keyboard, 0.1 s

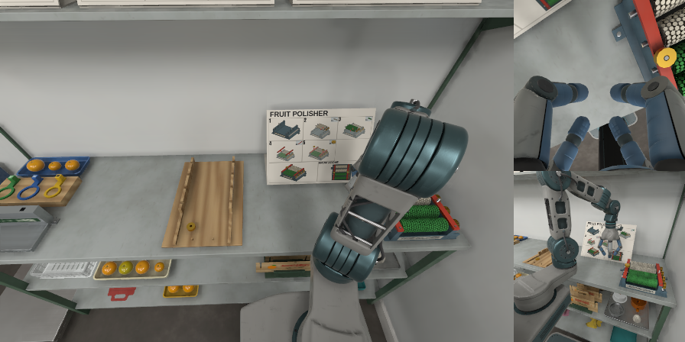R 343 569 445, 1 100 1, 32 1 -95, 44, tips 0 -32 157, 32 0 157, 0 31 157, -31 0 157. Base. Camera 718, 0 73 68, 100 0 0

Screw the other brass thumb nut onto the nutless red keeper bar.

> a26 s2 q10 x1
